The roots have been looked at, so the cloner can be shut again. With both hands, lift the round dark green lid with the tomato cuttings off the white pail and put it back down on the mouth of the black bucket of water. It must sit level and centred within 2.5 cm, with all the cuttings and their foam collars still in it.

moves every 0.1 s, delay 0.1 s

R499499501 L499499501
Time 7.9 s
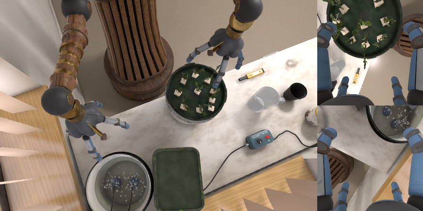C575 R445713279517598487402515488195t500390679i609500679m500609679r391500679e426673389 L565711353487598483401488508196t500610679i610500679m500390679r390500679e577666466

Li503500499r497500499
Li513500495r487500495
Li523500489r477500489
Li529500483r471500483
Li522500484r478500484
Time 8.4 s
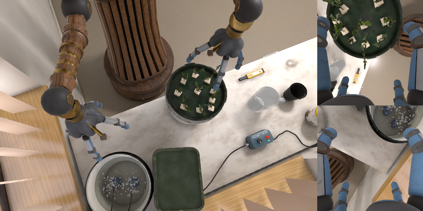C575 R445713279516598487402515488195t500390679i609500679m500609679r391500679e426673389 L565711352487598483401488508196t500610679i628500671m500390679r372500671e577666466

Li512500491r488500491
Li505500496r495500496
hold
Li504500496r496500496
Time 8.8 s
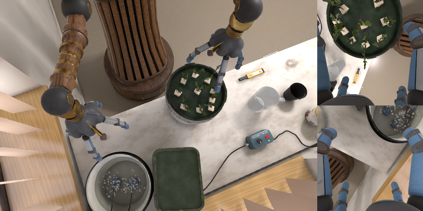C575 R445713279516598487402515488195t500390679i609500679m500609679r391500679e426673389 L565711353487598483401488508196t500610679i644500659m500390679r356500659e577666466

Ri503500499r497500499 Li502500498r498500498
Ri513500494r487500494
Ri523500489r477500489
Ri526500486r474500486
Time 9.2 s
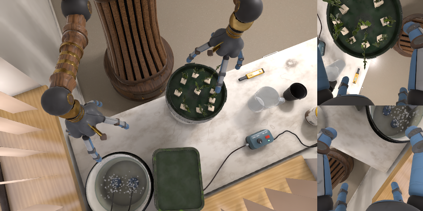C575 R445713279516598487402515488195t500390679i622500674m500609679r378500674e426673389 L565711353487598483401488508196t500610679i646500658m500390679r354500658e577666466

Ri521500486r479500486
Ri514500489r486500489
Ri505500495r495500495
Ri506500494r494500494
Ri503500497r497500497
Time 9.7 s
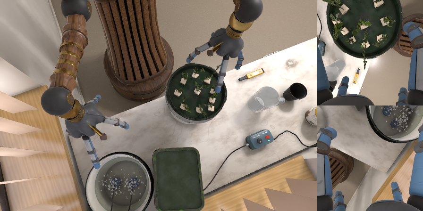C575 R445713279516598487402515488195t500390679i640500663m500609679r360500663e426673389 L565711353487598483401488508196t500610679i646500658m500390679r354500658e577666466

Ri503500497r497500497 Le493503498
Le481508497
Ri503500497r497500497 Le474511495
Le472511494
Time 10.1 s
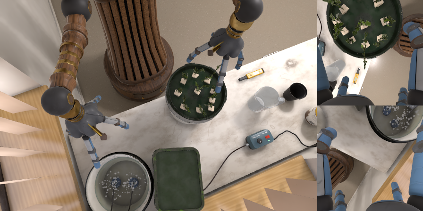C575 R445713279516598487402515488195t500390679i638500665m500609679r362500665e426673389 L565711353486598483401488508196t500610679i646500658m500390679r354500658e570669466

Le472510493
Ri506500495r494500495 Le473509492
Le473508492
Le473507492
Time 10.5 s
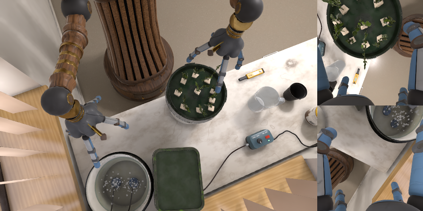C575 R445714279516598487402515488195t500390679i639500664m500609679r361500664e426673389 L565711352486598483401487508196t500610679i646500658m500390679r354500658e557674463

Ri505500496r495500496 Le473506491
Ri505500496r495500496 Le474505490
Ri505500496r495500496 Le475503490
Ri504500496r496500496 Le477502491
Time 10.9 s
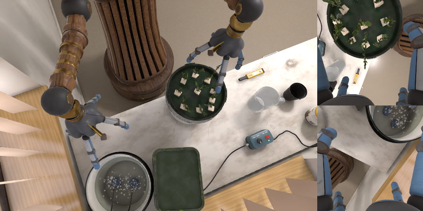C575 R445713279516598487402515488195t500390679i644500660m500609679r356500660e426673389 L565711352486598483401487508196t500610679i646500658m500390679r354500658e545676459

Ri502500498r498500498 Le480502492
Ri503500497r497500497 Le485502493
hold
Le496500498
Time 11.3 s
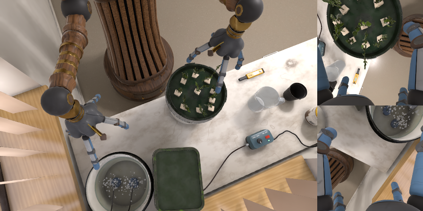C575 R445714279517598487402515488195t500390679i643500660m500609679r357500660e426673389 L564711352486598483401488508196t500610679i646500658m500390679r354500658e537677456

hold
L499500502
Le502500499
hold
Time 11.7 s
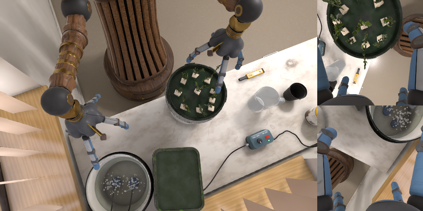C575 R445714279517598487402515488195t500390679i643500660m500609679r357500660e426673389 L565711352487598483401488508196t500610679i646500658m500390679r354500658e535677455

hold
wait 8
Le500500499
Le500500499
Le500500498
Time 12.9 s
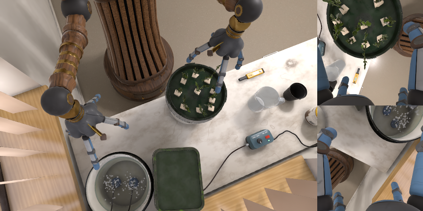C575 R445714279517598487402515488195t500390679i643500660m500609679r357500660e426673389 L565711352487598483401488508196t500610679i646500658m500390679r354500658e534677455

hold
hold
hold
hold
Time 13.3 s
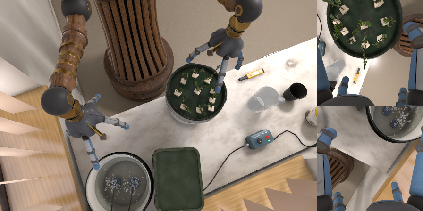C575 R445714279517598487402515488195t500390679i643500660m500609679r357500660e426673389 L564711352487598483401488508196t500610679i646500658m500390679r354500658e534677455

hold
hold
hold
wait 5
R507500507499499499500t500503500i503500498m500498500r497500498 L504492507499499500500t500497500m500502500
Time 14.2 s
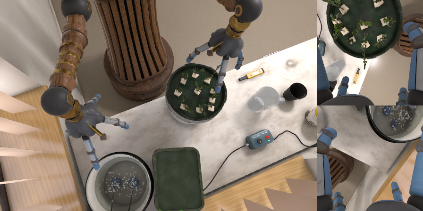C575 R445714279517598487402515488195t500390679i643500660m500609679r357500660e426673389 L564711352487598483401488508196t500610679i646500658m500390679r354500658e534677455

R514501514498498498500t500508500m500493500 L508485512498497499500t500492500m500508500e497500505
R518501519495497497500t500512500m500488500 L509482516495493498500t500488500m500512500e493501514
R521501522492495495500t500510500m500489500 L510480519491488497500t500490500m500511500
R522501524491493494500t500507500m500489500 L512477526488483496500t500493500m500511500
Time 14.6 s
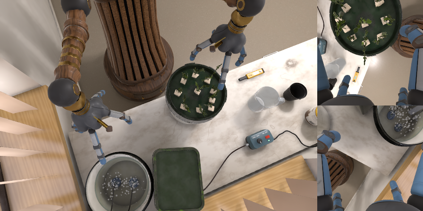C575 R453714286522596481403518482175t500403679i646500658m500598679r354500658e423675400 L566707355488597479401489504176t500597679i646500658m500402679r354500658e531677457

R523501525491493493500t500505500m500489500 L512477531486479495500t500495500m500511500
R522501524491493493500t500505500m500489500 L510480532485478494500t500495500m500511500
R520501523491493493500t500506500m500489500 L506486529486479494500t500494500m500511500
R519500523491493493500t500507500m500489500 L499494518489484495500t500493500m500511500
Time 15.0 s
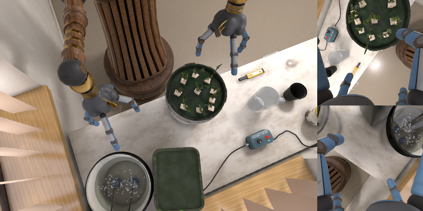C575 R463715296533590471408524469155t500410679i646500657m500584679r354500657e417677416 L569700364502591459402493479155t500590679i646500658m500416679r354500658e518676475

R519501521491493493500t500508500m500489500 L495499511491486496500t500492500m500511500e477492536
R519503519491492493500t500508500m500489500 L493502509491486496500t500492500m500511500e482490540
R519502520491493493500t500508500m500489500 L492504510490487496500t500492500m500512500e482488542
R520502522491493493500t500508500m500488500 L491505511490487497500t500492500m500512500e479485541
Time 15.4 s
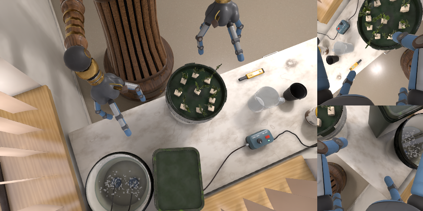C575 R472715305546581464415528455131t500420679i646500657m500571679r354500657e410676429 L567700368517584449409494460131t500580679i646500658m500429679r354500658e508672492

R520501523491493493500t500508500m500488500 L489506511490486497500t500492500m500512500e481483539
R522502524491493493500t500508500m500488500 L486510510490486496500t500492500m500512500e485482539
R525503525491493493500t500509500m500487500 L484514509490487496500t500491500m500512500e488483537
R529505527491493494500t500511500m500487500 L481520507490488496500t500489500m500513500e493484533
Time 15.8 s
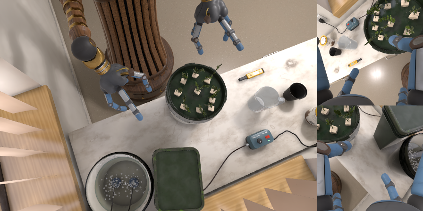C575 R482716315558571459423529443106t500431679i646500657m500556679r354500657e404674441 L562704372533575443419491442106t500569679i646500658m500444679r354500658e501664508

R534506530492494495500t500512500m500487500 L477525506492490497500t500488500m500513500e496486527
R535507529495497496500t500512500m500487500 L476529505495494498500t500488500m500513500e499490517
R532508524t500513500m500487500 L478530502t500487500m500513500e499495508
R525507517t500513499m500487499 L484525500t500487500m500513500e500499502
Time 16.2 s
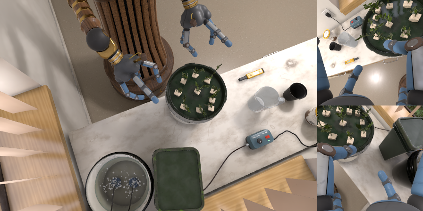C575 R497719327563564457428528437074t500446679i646500657m500540680r354500657e400672447 L553716374541569441425489435075t500554679i646500658m500460679r354500658e500660516

R518504511500499500500t500513499m500486499 L490517499500500500500t500487500m500513500e505501501
R509502505t500513500m500488500 L494509499t500487499m500507499e507501501
Rt500511500m500495500 Lt500487499m500505499
R500500501t500511500m500496500 Lt500487500
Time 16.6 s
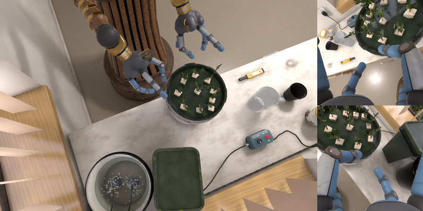C575 R502720330564564457428528436044t500463679i646500657m500527679r354500657e401672447 L550721373541569441425489435046t500536679i646500658m500471679r354500658e502660517

Rt500512500 Lt500499499i499500501m500506498r501500501
Rt500502499i499500501m500493498r501500501 L500499501t500492496i495500505m500516493r505500505
Rt500508495i494500505m500483491r506500505 Lt500499500i500500499m500499500r500500499
Rt500503500i501500500m500501500r499500500 L500499501t500492498i498500502m500505497r502500502
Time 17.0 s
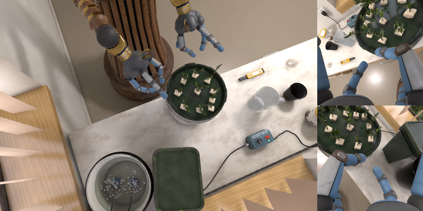C575 R502720330564564457428528436027t500472677i644500659m500519676r356500659e401672447 L550721373541569441425489435028t500528677i643500660m500481675r357500660e502660517

R499499501t500506499i499500501m500497498r501500501 Lt500489496i494500505m500511494r506500505
Rt500509496i494500505m500491495r506500505 L500499501t500502502i502500498m500494503r498500498
Rt500499502i502500499m500506503r498500499 Lt500504502i503500498m500495503r497500498
Rt500497502i502500498m500504503r498500498 Lt500506504i505500495m500488506r495500495
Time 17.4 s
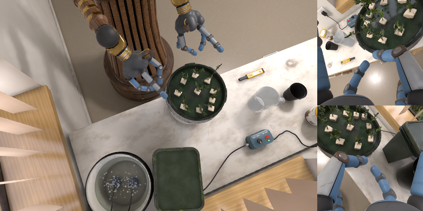C575 R502720330564564457428528436012t500481675i641500662m500513673r359500662e401672448 L550720373541569441425489435025t500525677i642500661m500481675r358500661e502660517

Rt500495504i505500496m500511506r495500496 L500500501
Rm500506502 L500499501
R500499501e500504500 Le500504501
R500498501e500509500 Le500508501
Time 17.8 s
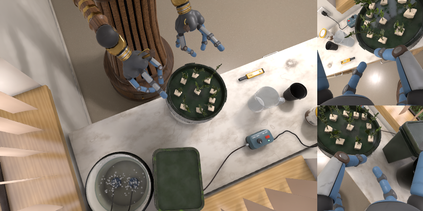C575 R502720330564564457428528436029t500475679i646500657m500524679r354500657e401672448 L550720373541569441425489435036t500528679i645500657m500473679r355500657e502660517

Re501512500 Le500512501
Re501515500 Le500514501
R500499500e501517500 Le500517501
Re501519499 Le501519501
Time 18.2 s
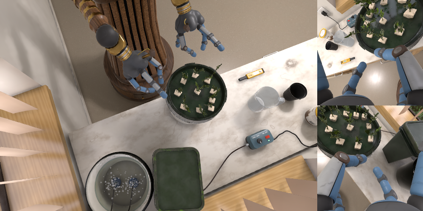C575 R502720330564564457428528436030t500475679i646500657m500525679r354500657e401679448 L550720373541569441425489435036t500528679i646500657m500473679r354500657e502667517

Re501520499 Le501520500
Re501520499 Le500520500
Re501519498 Le500518499
R500500500e501517498 Le500516499
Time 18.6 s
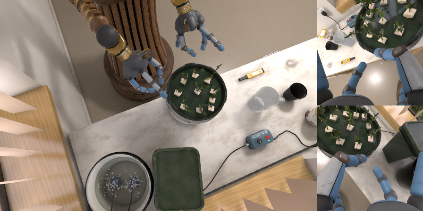C575 R502720330564564457428528436030t500475679i646500657m500525679r354500657e401685447 L550720373541569441425489435036t500528679i646500657m500473679r354500657e502673517

Re501514499 Le500514499
R500500501e501510499 L500501501e501511499
Re501506500 Le501507499
hold
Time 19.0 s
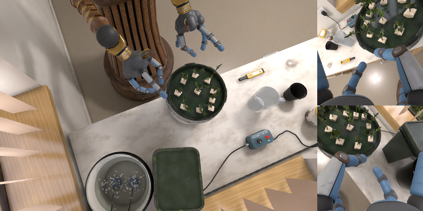C575 R502720330564564457428528436030t500475679i646500657m500525679r354500658e402692447 L550720373541569441425489435036t500528679i646500657m500473679r354500657e503680517

hold
R500502500 L500502500
R504510498 L500510500499500500500
R509519495 L501519498497500499500
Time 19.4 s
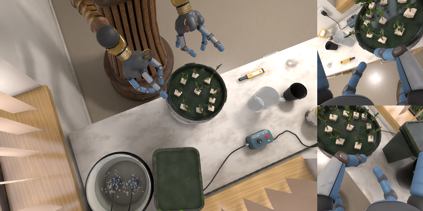C575 R503722330564564457429529436030t500475679i646500657m500525679r354500658e402693446 L550722373541569440425489435036t500528679i646500657m500473679r354500657e502680517

R514527491 L504527494494499496500
R518530487 L506530491491499494500e495498501
R518525487500501500500 L506526491491500494500e502500501
R516518490 L506519492493501496500
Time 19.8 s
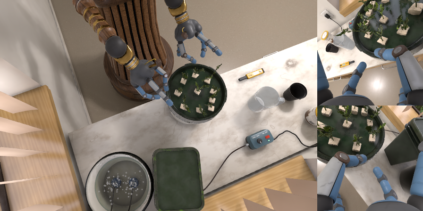C575 R510734324564564457428529437030t500475679i646500658m500525679r354500658e406694440 L553734369547559434425487436036t500528679i646500657m500473679r354500657e501680517

R513513493 L505514493496501497500
R510510493 L504511494498500498500
R508509495 L504509494
R508508496 L503508495499500500500
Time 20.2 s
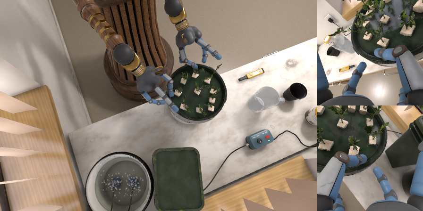C575 R515739321563564457428529437030t500475679i646500658m500525679r354500658e409695435 L555739366548555431424487436036t500528679i646500657m500473679r354500657e501681514

R505504498 L502505498
R501501500 L501501500
hold
hold
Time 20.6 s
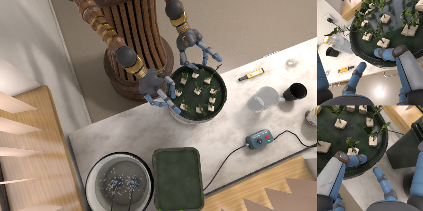C575 R516741320563564457428529437030t500475679i646500658m500525679r354500658e410696434 L556741365548554431424487437036t500528679i646500657m500473679r354500657e501682513

hold
hold
L499500500
hold
hold
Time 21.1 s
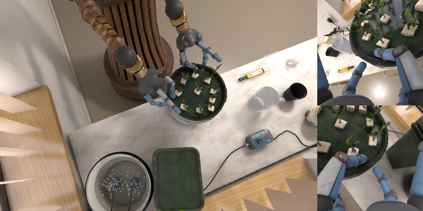C575 R516741320563564457428529437030t500475679i646500658m500525679r354500658e410696434 L556741365548554431424487437036t500528679i646500657m500473679r354500657e501682513

hold
Rt500506500m500495500 Lt500494500m500506500
Lt500488500m500512500
Rt500506500m500495500 Lm500510500
Rt500506500m500495500 Lt500495497i499500501m500508496r501500501
Rt500506500m500495500 Lt500489492i497500503m500518488r503500503
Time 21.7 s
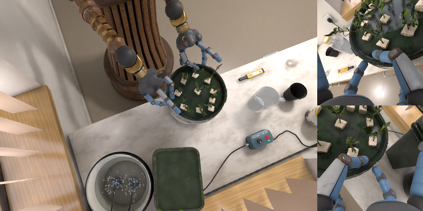C575 R516741320563564457428529437019t500482679i646500658m500520679r354500658e410696434 L556740365548554431424487436022t500520680i646500657m500479681r354500657e501682513

Rt500501500m500494500 Lt500483488i494500505m500527481r506500505
Rt500505497m500493496 Lt500483489i492500506m501527482r508500506
Rt500513492i496500503m500482489r504500503 Lt500482489i492500506m501528482r508500506
Rt500520488i492500506m500474482r508500506 Lt500483490i492500506r508500506
